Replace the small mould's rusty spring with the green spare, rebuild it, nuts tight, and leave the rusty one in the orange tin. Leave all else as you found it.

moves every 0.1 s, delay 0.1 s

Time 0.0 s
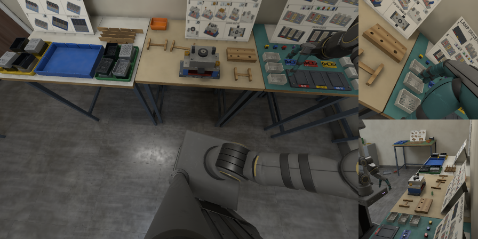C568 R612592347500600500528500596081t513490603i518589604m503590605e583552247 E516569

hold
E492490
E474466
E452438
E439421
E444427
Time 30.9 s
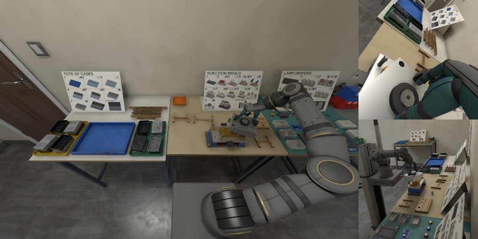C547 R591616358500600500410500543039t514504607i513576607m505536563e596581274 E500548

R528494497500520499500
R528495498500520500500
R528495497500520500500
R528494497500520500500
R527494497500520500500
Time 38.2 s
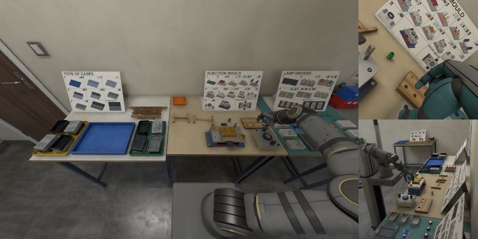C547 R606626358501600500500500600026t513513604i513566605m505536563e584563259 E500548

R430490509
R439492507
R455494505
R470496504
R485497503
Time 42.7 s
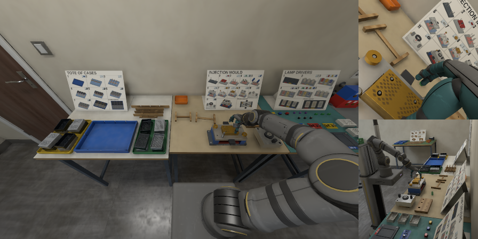C547 R579635361500600500501500600072t513497604i520582605m505582605e574556264 E500548

hold
R497505500
R494511500
R493518501499500500500
R495521501
R497520501
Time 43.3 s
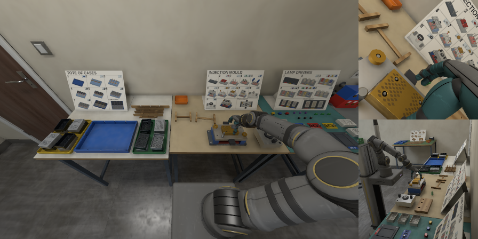C547 R577639361500600500501500600072t513497604i520582605m505582605e573555267 E500548

R499517500
R499510500
hold
hold
Rt500504500i500498500m500497500
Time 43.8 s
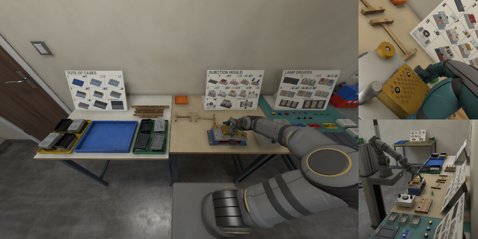C547 R577645361500600500501500600072t513497604i520582605m505582605e574556269 E500548

Rt500510500i500492500m500492500
Rt500513500i500488500m500488500
Rt500513500i500489500m500488500
Rt500510500i500489500m500488500
Rt500505500i500499500m500499500
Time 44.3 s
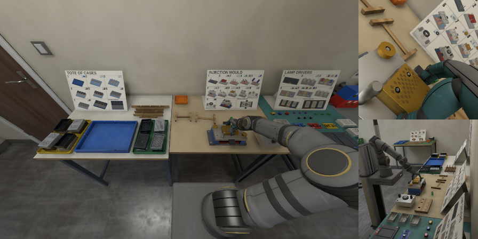C547 R577645361500600500501500600053t513506604i520572606m505572606e573556269 E500548

Rt501514499i499496500m500496499
Rt501523497i499492500m500492498
Rt501524497i499490500m500490498
Rt501524496i499488499m500488498
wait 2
R501495501
R500489501
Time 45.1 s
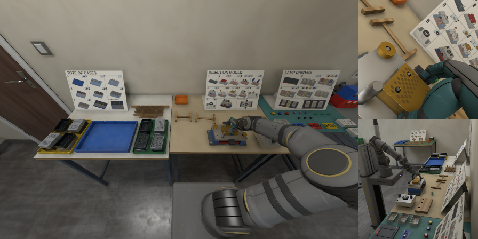C547 R577645361500600499501501600052t513508604i520572605m506572605e573556269 E500548

R500479501
R500472501
R500466501
R496466502
R481476507
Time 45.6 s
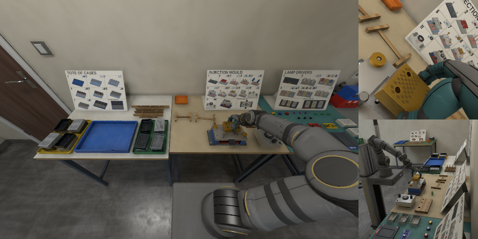C547 R576633362500600500501500600052t513508604i520572605m506573605e571554264 E500548

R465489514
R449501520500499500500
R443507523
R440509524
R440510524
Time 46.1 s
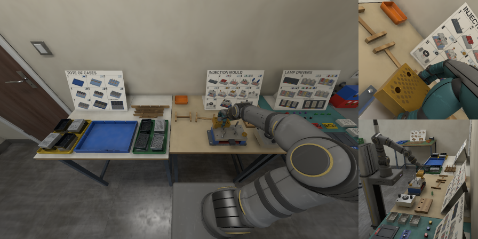C547 R556633369500600499500501600052t513508604i520572605m506573605e561551274 E500548

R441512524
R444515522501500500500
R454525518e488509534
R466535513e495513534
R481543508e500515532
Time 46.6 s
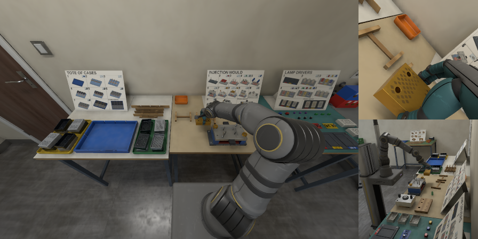C547 R534642378500600500500500600052t513508604i520572605m506573605e554553288 E500548

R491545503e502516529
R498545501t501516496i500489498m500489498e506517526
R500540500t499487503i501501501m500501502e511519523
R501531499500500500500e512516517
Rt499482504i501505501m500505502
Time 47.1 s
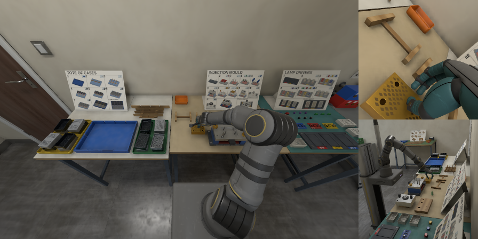C547 R531658380500600501500499600019t514530601i520561605m505561605e556560299 E500548

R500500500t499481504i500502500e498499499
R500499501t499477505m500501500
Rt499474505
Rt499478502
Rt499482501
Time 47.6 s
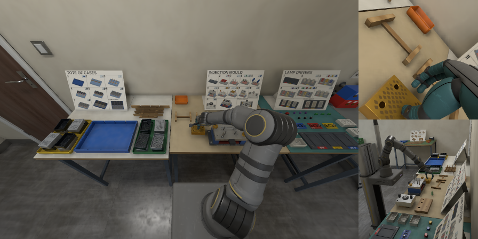C547 R531657380500600500500500600036t513515605i520563605m506564606e556559299 E500548

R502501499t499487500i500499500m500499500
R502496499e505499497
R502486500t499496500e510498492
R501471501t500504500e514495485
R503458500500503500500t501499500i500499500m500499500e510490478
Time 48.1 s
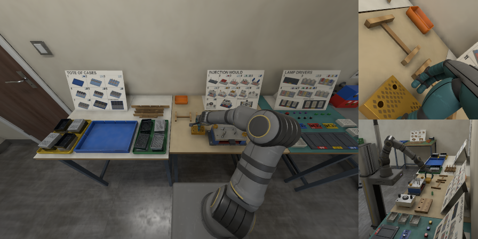C547 R532653379500600500500500600045t512505605i520562605m505563605e559559296 E500548

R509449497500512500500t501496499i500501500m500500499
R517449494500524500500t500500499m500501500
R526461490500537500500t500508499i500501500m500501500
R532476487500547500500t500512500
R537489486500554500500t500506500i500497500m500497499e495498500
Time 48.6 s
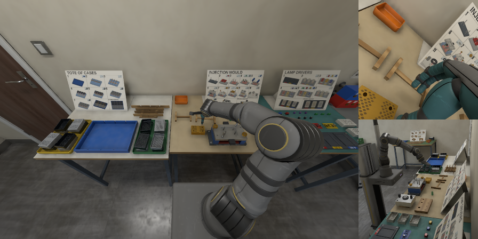C547 R540635377500600500538500592041t513510604i520563605m505563605e554552285 E500548

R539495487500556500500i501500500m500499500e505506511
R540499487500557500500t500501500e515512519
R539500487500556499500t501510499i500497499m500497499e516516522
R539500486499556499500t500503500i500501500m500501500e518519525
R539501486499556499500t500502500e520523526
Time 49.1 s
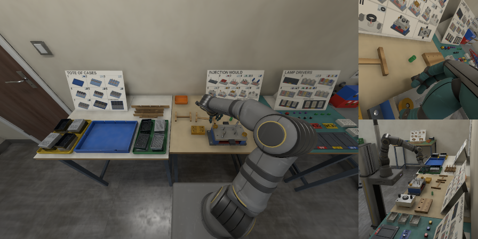C547 R556634370499600500594500533031t513517604i520561605m505560604e558556292 E500548

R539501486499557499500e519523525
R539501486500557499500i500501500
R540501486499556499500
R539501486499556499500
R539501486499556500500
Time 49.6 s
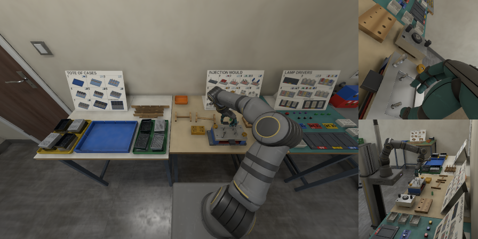C547 R573634364500600500587500450034t513516604i520563605m506563605e565566301 E500548

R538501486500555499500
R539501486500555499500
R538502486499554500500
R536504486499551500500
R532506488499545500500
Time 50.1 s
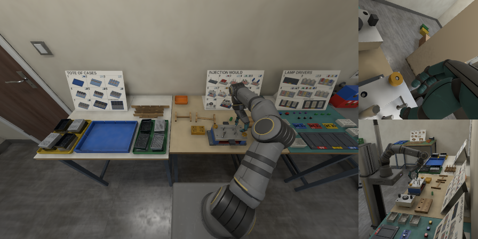C547 R589635358500600500521500402034t513516604i520563605m506563605e572576306 E500548

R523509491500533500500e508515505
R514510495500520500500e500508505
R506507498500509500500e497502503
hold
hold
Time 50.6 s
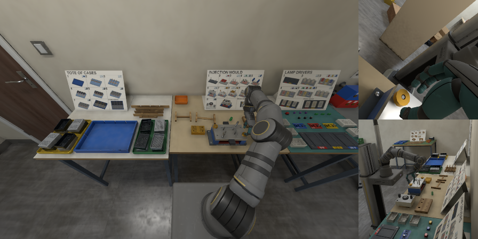C547 R596638355500600500489500401034t513516604i520563605m506563605e574580308 E500548

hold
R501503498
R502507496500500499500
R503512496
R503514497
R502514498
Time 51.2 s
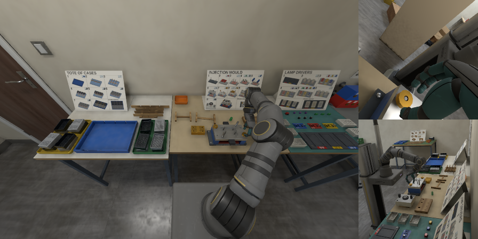C547 R597641354500600500489500401034t513516604i520563605m506563605e575581307 E500548

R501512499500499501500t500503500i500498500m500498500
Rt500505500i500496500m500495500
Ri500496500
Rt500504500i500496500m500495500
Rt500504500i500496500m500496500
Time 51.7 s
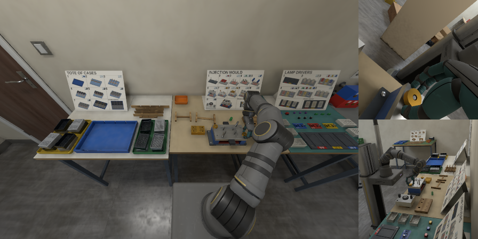C547 R597645354500600500490500400026t513520604i520559605m505559605e576581307 E500548

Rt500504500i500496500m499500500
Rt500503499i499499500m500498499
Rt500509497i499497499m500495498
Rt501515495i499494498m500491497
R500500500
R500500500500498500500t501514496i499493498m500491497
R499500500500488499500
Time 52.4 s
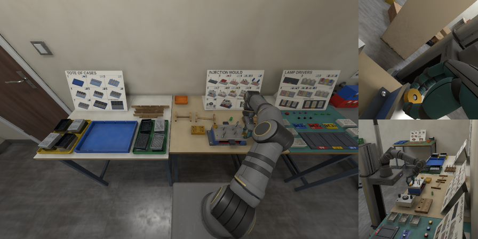C547 R597645354500600500490500400020t513524604i520556605m505557605e575581307 E500548

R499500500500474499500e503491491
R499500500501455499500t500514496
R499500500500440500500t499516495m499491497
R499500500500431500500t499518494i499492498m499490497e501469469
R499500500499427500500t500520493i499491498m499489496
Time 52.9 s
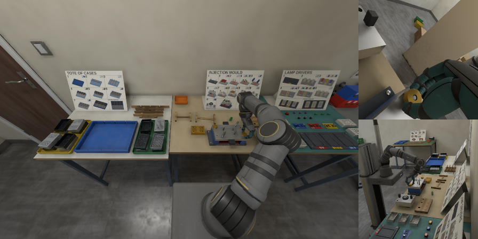C547 R597645354501600500545500411019t514524604i520555605m505556605e576573301 E500548

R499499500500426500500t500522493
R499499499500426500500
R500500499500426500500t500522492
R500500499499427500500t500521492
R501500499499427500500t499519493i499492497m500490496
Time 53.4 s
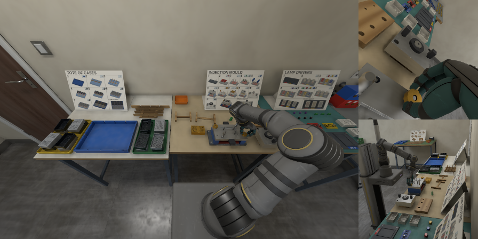C547 R596644354500600500600500502019t514524604i520555605m505556605e574559280 E500548

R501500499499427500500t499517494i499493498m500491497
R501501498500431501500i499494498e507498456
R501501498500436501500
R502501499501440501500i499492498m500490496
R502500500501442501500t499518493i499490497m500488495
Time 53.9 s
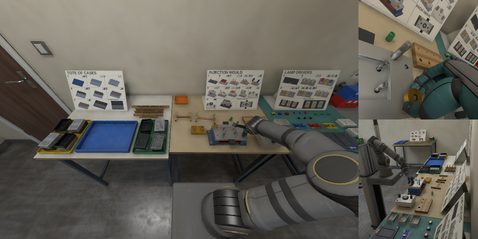C547 R596644354501600498548501588019t514525604i520556605m505557605e581561260 E500548

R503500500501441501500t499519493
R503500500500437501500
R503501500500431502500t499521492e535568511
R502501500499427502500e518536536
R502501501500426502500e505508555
